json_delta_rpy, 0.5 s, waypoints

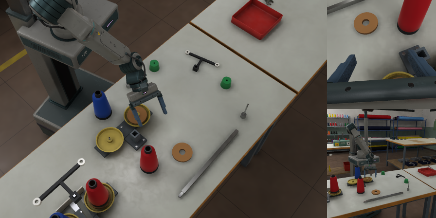R 571 -200 96, 58 -36 -73, -54 -84 -1, 97. Base. Camera 911 -770 1264, -23 46 -86, 89 46 0

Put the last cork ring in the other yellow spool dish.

{"arm": {"position": {"x": 103.8, "y": -24.4, "z": -39.4}, "rotation": {"roll": 0.4, "pitch": 0.7, "yaw": 5.6}, "grip": 0.93}}
